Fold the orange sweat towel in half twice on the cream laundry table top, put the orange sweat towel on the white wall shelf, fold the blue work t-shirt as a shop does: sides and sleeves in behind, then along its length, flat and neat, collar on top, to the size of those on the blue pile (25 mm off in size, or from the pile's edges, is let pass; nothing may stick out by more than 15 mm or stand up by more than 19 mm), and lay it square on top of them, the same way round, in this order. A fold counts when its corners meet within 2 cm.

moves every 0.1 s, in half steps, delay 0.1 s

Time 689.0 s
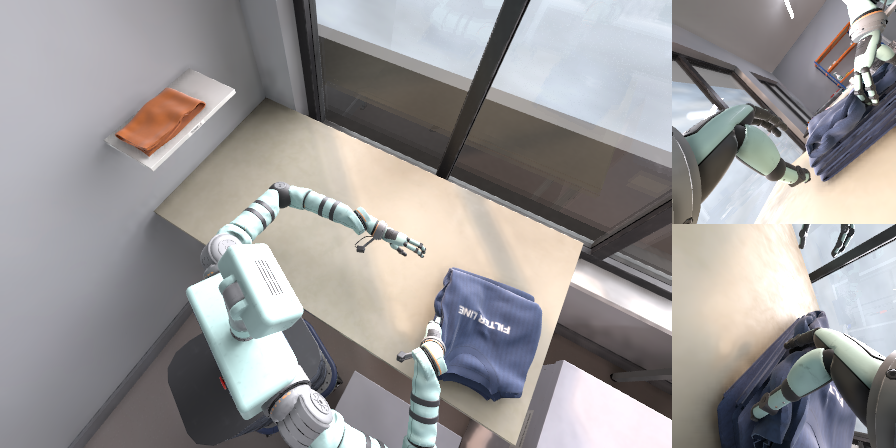C563 R565770290524597490530502595081t513489603i518589604m504590605e532754206 L553753353566567467440574530061t512498604i518424605m503424605e443743405

R497496499
R485496505
R472496512
R469494513
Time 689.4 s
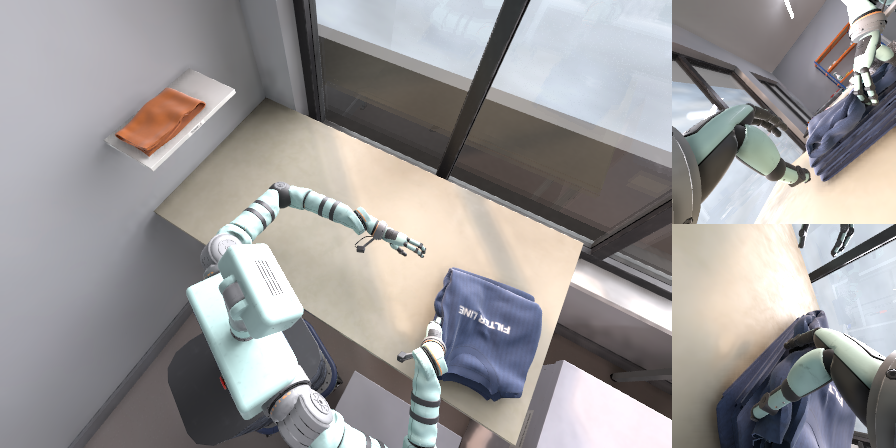C563 R564770291524596490530502595081t513489603i518589604m504590605e533754206 L553753353566567467440574530061t512498604i518424605m503424605e443743405

R468492512
R469488509
R470482506
R471472501
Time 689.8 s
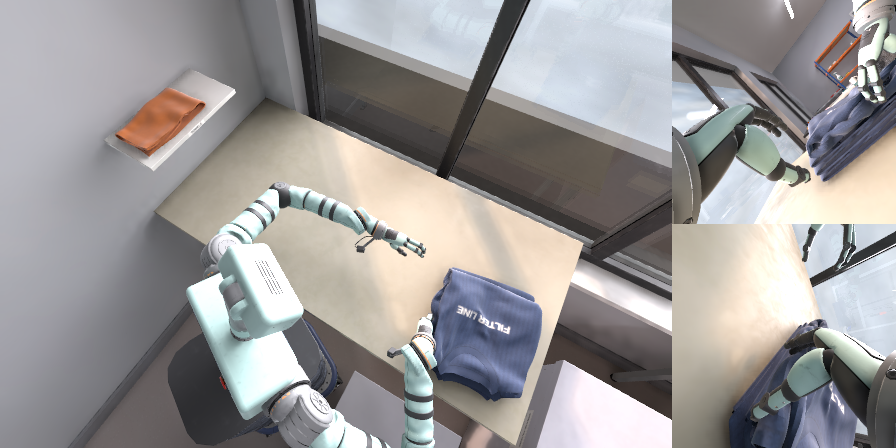C563 R557769293525596490530502595081t513489603i518589604m504590605e534753208 L553753353566567467440574530061t512498604i518424605m503424605e443743405

R474464497e511482504
R479460495501500502500
R487458496502500504500
R493458495504500507500
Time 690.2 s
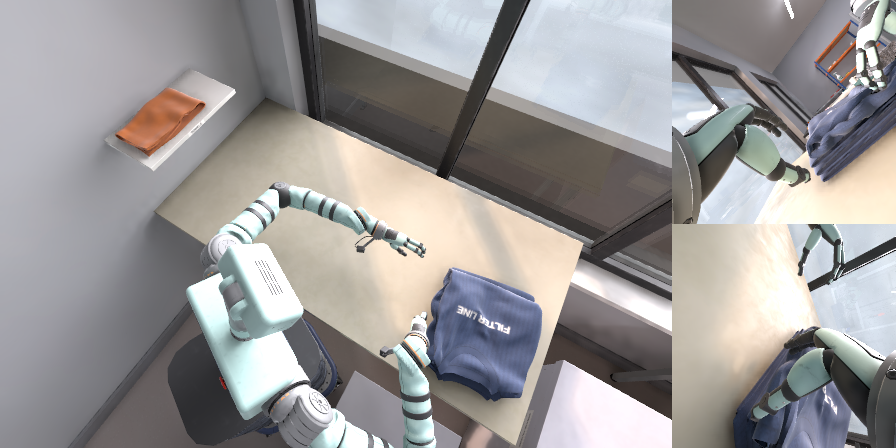C563 R552762293524597490530502595081t513489603i518589604m504590605e536748207 L553753353566567467440574530061t512498604i518424605m503424605e443743405

R498460492503500510500
R504460489503500510500
R505460488504500509500
R508462489504500507500e503486496
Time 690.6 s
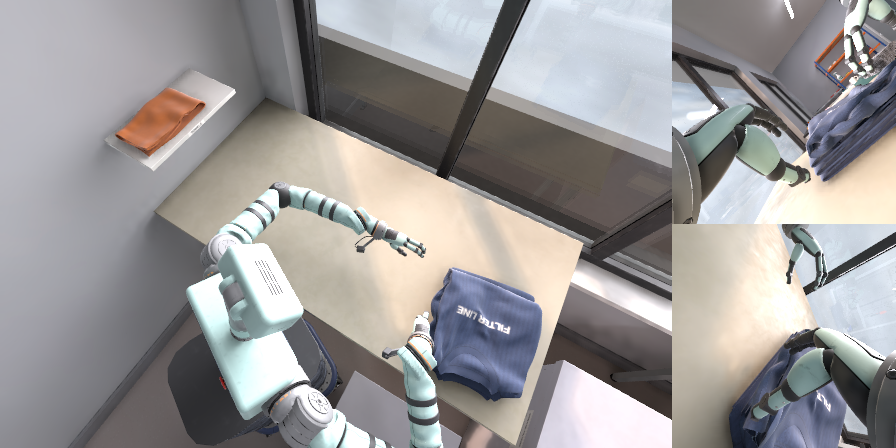C563 R552754291518598493530502595081t513489603i518589604m504590605e538741206 L553753353566567467440574530061t512498604i518424605m503424605e443743405

R512464487504500507500e503488501
R515464486504500507500
R517464485504500507500
R517466485501500506500
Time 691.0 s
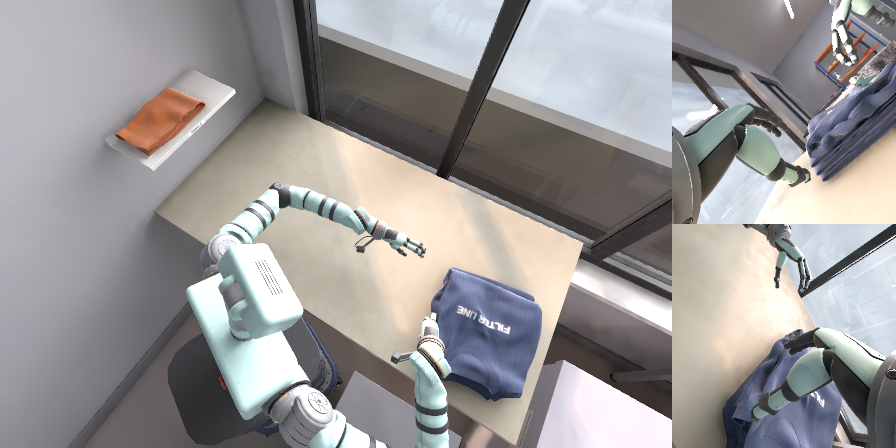C563 R555746289512599496530501596081t513489603i518589604m504590605e538737204 L553753353566567467440574530061t512498604i518424605m503424605e443743405

R518472487501500506500
R510482493
R501492497
hold
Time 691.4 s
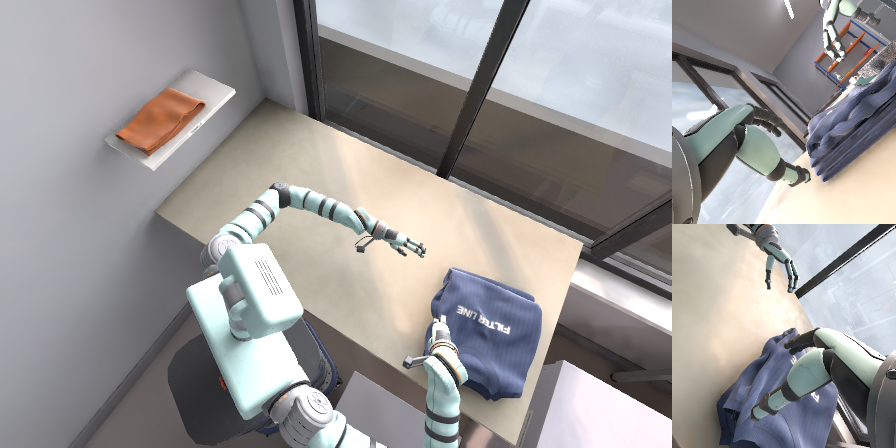C563 R558741286508600497529501596081t513489603i518589604m504590605e538733203 L553753353566567467440574530061t512498604i518424605m503424605e443743405

hold
R512498505
R526498512500502500500
R532498515
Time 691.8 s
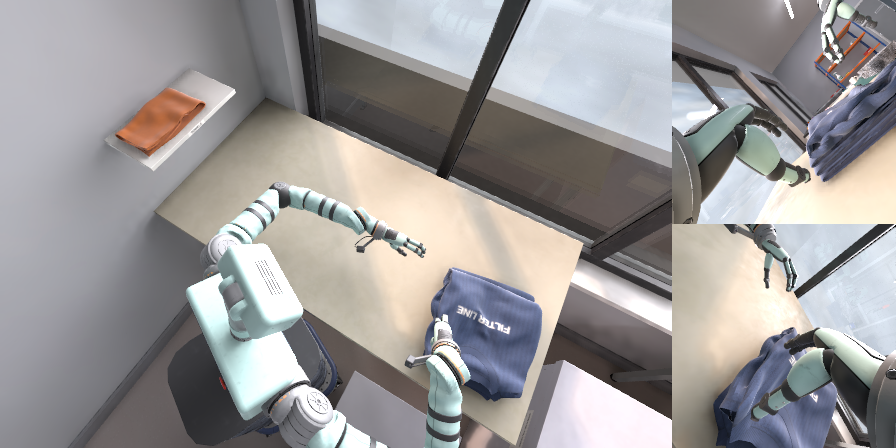C563 R561741287508600497530501595081t513489603i518589604m504590605e539733203 L553753353566567467440574530061t512498604i518424605m503424605e443743405

R533498517503502501500e514516533
R535498516503502501500e512516534
R535498516e512510534
R536498518500502500500e512508534
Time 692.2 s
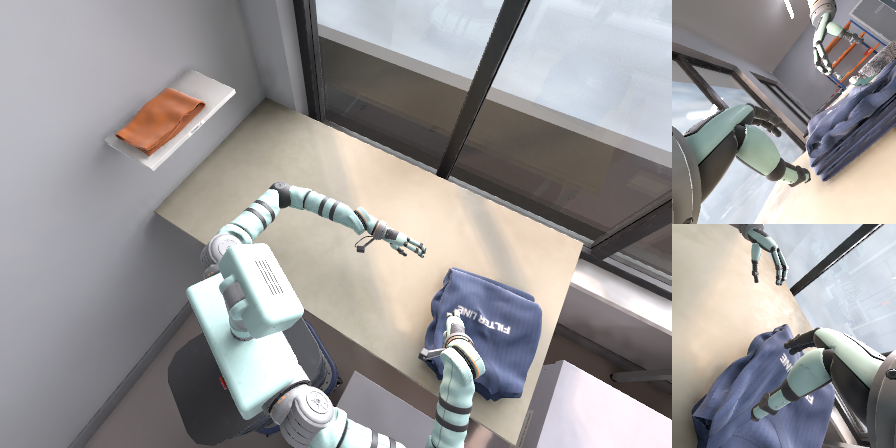C563 R569741291506600497531500595081t513489603i518589604m504590605e541735209 L553753353566567467440574530061t512498604i518424605m503424605e443743405

R537500520501502502500e513508536
R538498519503504501500e513508536
R538500519e512508537
R538500519500502500500e511506539
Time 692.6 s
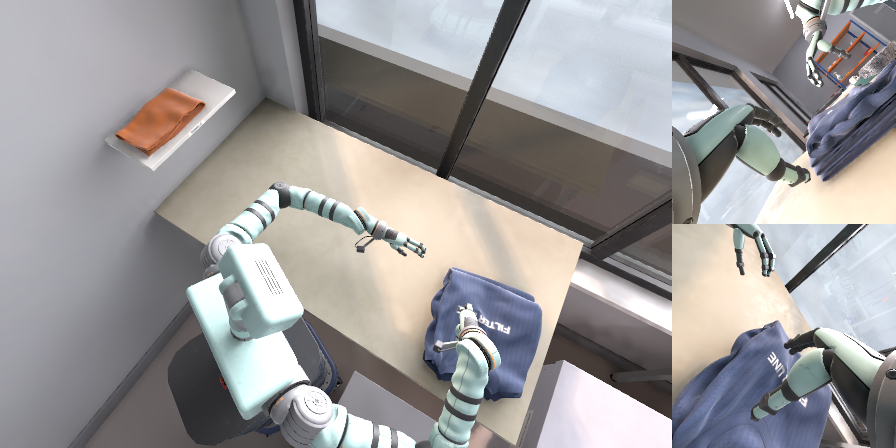C563 R578742295505600498533500594081t513489603i518589604m504590605e544736216 L553754353566567467440574530061t512498604i518424605m503424605e443743405

R538500519500502500500
R537502520503502501500
R537502520503504501500
R537502520
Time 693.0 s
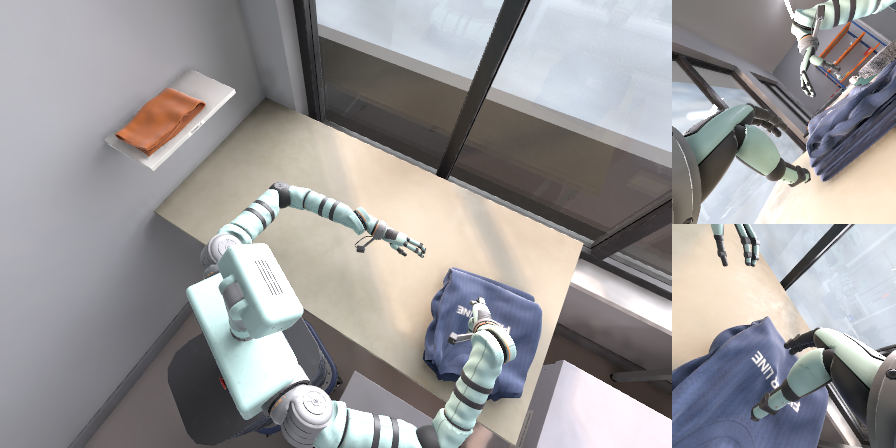C563 R587743299503600499534500594081t513489603i518589604m504590605e546737224 L553753353566567467440574530061t512498604i518424605m503424605e443743405

R538504519500502500500
R540506522502502499500
R541510524502502499500
R540516522
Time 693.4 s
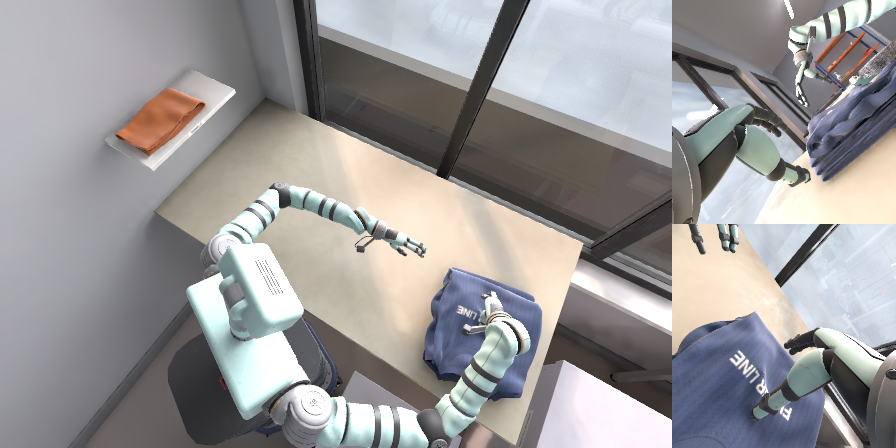C563 R596745304502600499536500593081t513489603i518589604m504590605e548736232 L553753353566567467440574530061t512498604i518424605m503424605e443743405

R540522522502502499500
R537526520502504499500
R531526518
R524528513
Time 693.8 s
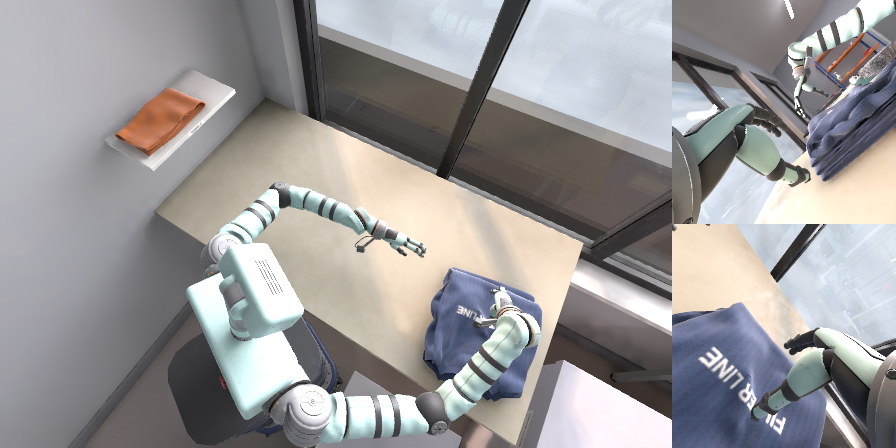C563 R605751309500600500537500593081t513489603i518589604m504590605e548736241 L553753353566567467440574530061t512498604i518424605m503424605e443743405

R515528508500502500500
R507528505
R503528501
R500532500
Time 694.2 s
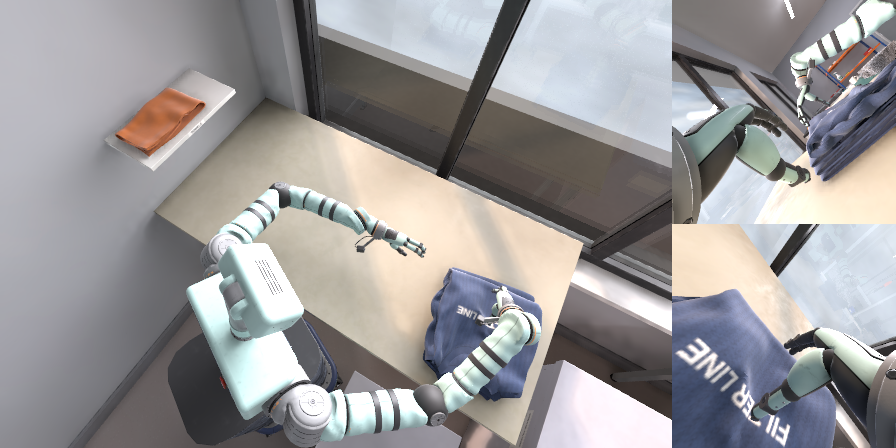C563 R609758311500600500538500593081t513489603i518589604m504590605e548737246 L553753353566567467440574530061t512498604i518424605m503424605e443743405

R500534500
R497534499
R497530499
R497516499
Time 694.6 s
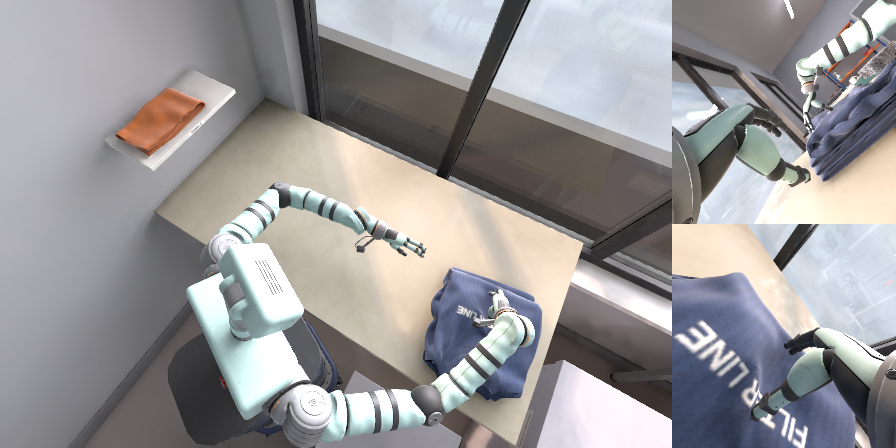C563 R609766311500600500538500593081t513489603i518589604m504590605e547741246 L553753353566567467440574530061t512498604i518424605m503424605e443743405

R497502499
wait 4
R496498500
R496500500
R497502499
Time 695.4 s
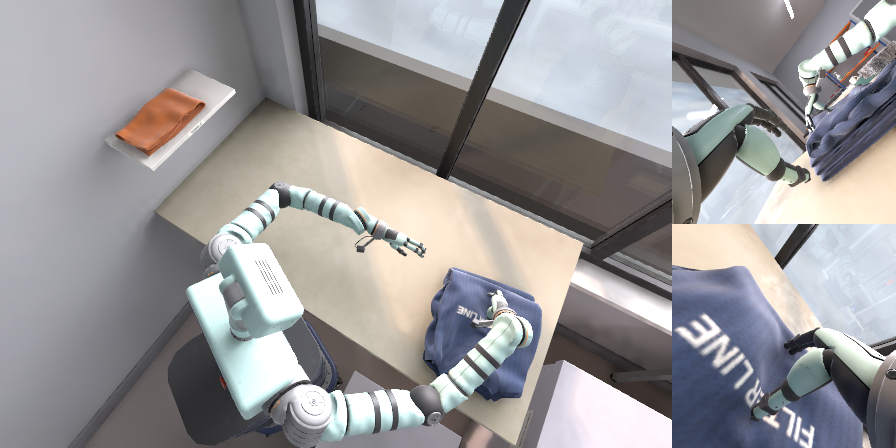C563 R609768311500600500538500593081t513489603i518589604m504590605e547742246 L553753353566567467440574530061t512498604i518424605m503424605e443743405

R497504499
R497504499
R497504499
R497506499
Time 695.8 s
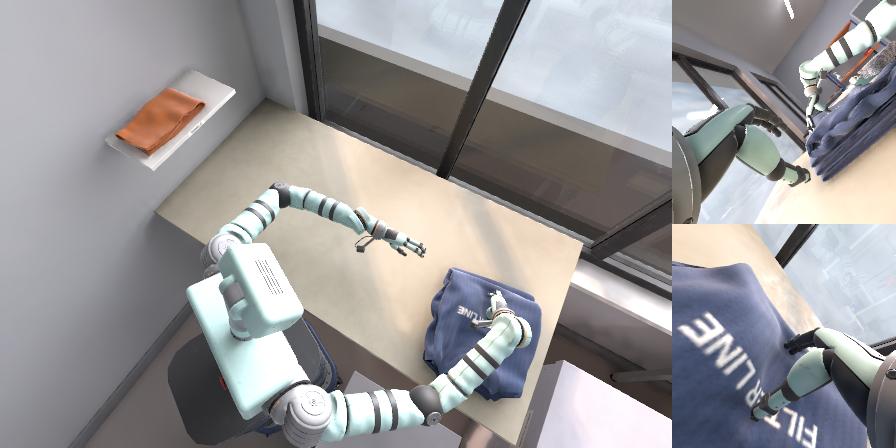C563 R609769311500600500538500593081t513489603i518589604m504590605e546743246 L553753353566567467440574530061t512498604i518424605m503424605e443743405

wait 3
R497506499
Rt501501501m500500501
hold
Rt501502501i499499500
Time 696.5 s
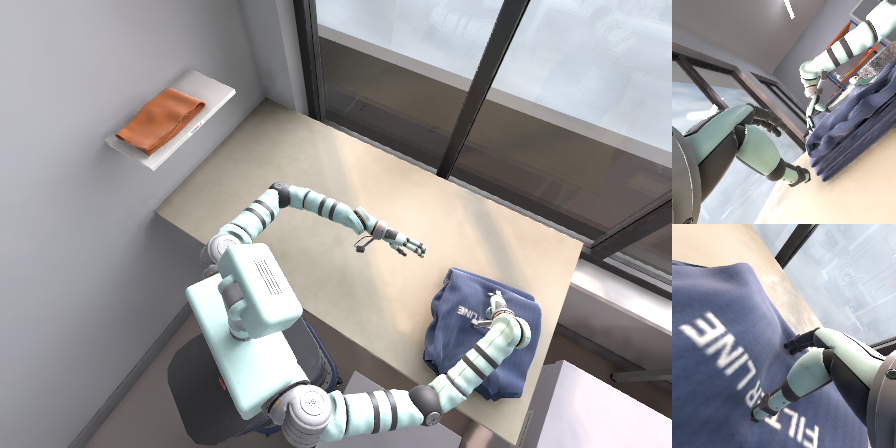C563 R609769311501600500538499593081t512489603i518589604m503590605e546743246 L553753353567567467440574530061t512498604i518424605m503424605e443743405

hold
hold
Ri500501500
Rt501502501
hold
R497504499m500501500
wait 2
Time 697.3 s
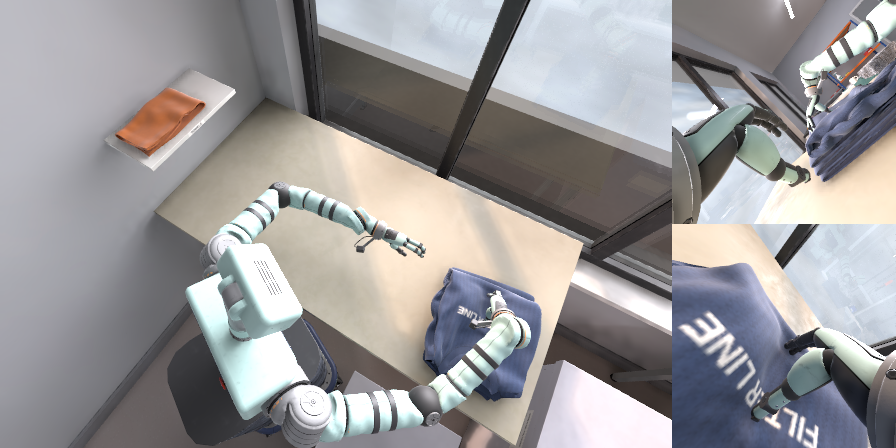C563 R609769311501600500538499593081t512489603i517590604m503590605e546743246 L553753353566567467440574530061t512498604i518424605m503424605e443743405

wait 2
R498506501t502502501
R499506503
R499504503
R499504503t501503501
R500506504
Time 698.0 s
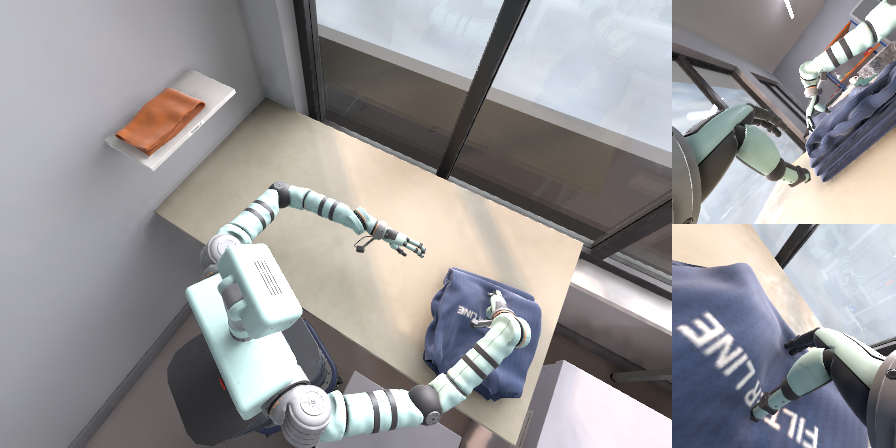C563 R609769312501600500538499593081t513489603i517590604m503589605e546743246 L553753353567567467440574530061t512498604i518424605m503424605e443743405

Rm501503500
R499506503
R500506504
R500506504m500505500
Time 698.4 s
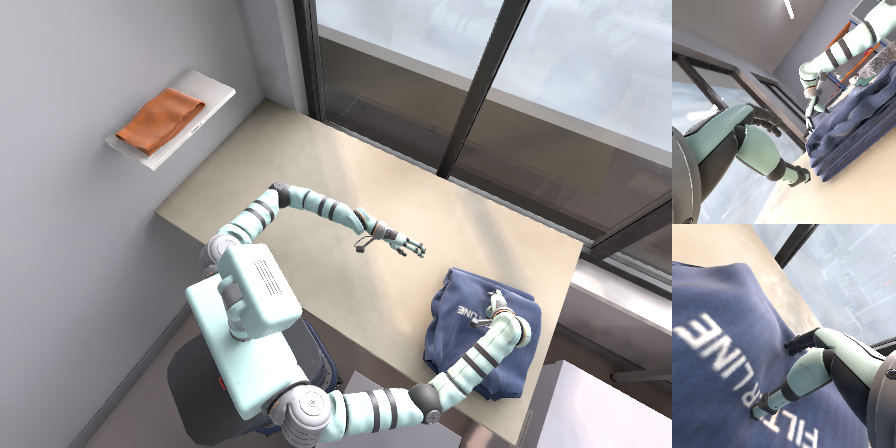C563 R610769312501600500538499593081t514490603i517590604m504587605e546742247 L553753353567567467440574530061t512498604i518424605m503424605e443743405

R500506504
R500506504t500502501m500506500
Rm500506500
Rt499502501m500506500
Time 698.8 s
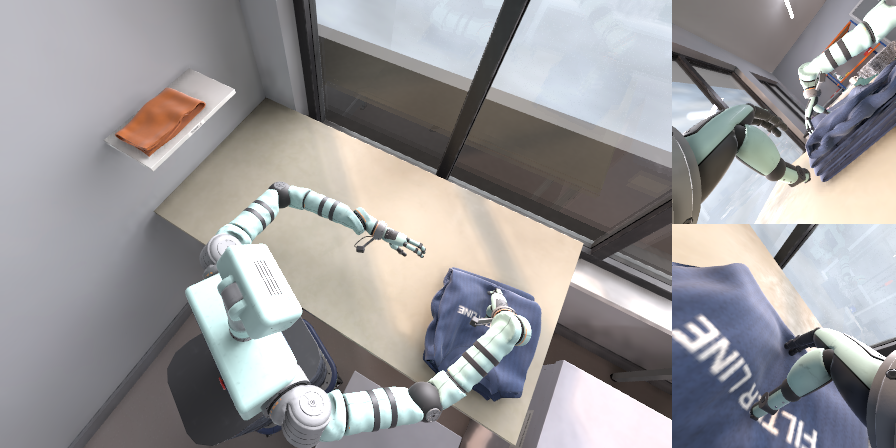C563 R610769313501600501538499593081t514490603i517590604m504588605e546742248 L553753353567567467440574530061t512498604i518424605m503424605e443743405

R498506501498500501500
Rm500506499
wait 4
Rm499503499
R498506501
R499506503t499501500m499503500
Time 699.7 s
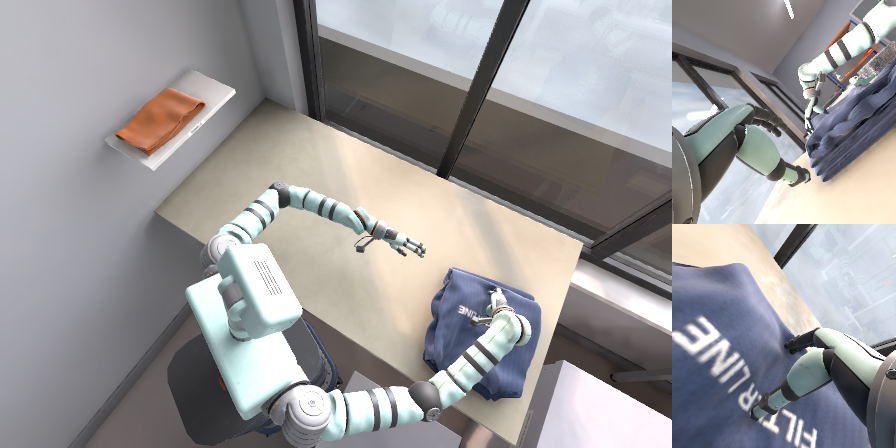C563 R610769313501600501538499592081t513490603i517590604m504591605e546742248 L553753353567567467440574530061t512498604i518424605m503424605e443743405

R499506503
R499506503i501499500
R500506504m500503500
R500506504
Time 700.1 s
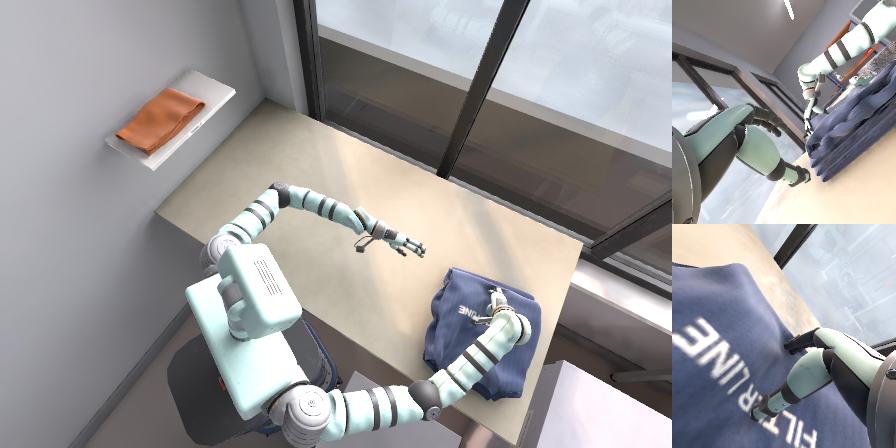C563 R610769314501600501538499592081t513489603i518589604m503590605e546742249 L553753353567567467440574530061t512498604i518424605m503424605e443743405

R500506504t500502501
hold
R499506503
R499504503t500503501m499503500
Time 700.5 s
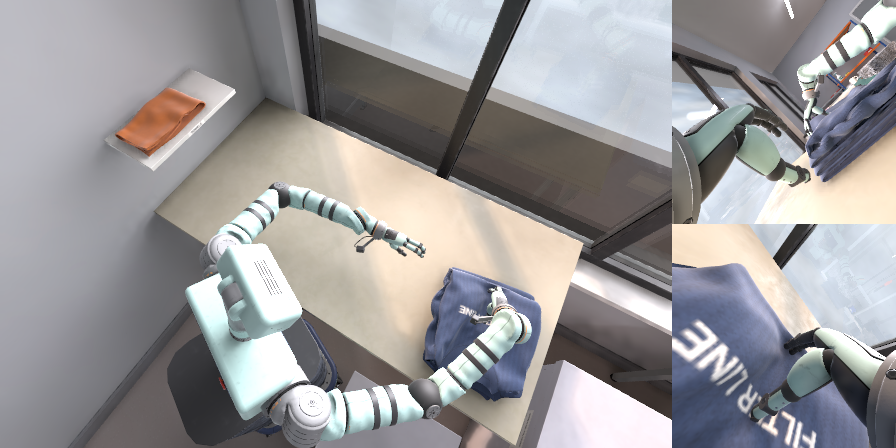C563 R611769315501600501538499592081t513489603i518589604m504590605e546741250 L553753353567567467440574530061t512498604i518424605m503424605e443743405

R498504505
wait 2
R498506501
Rm500504499
hold
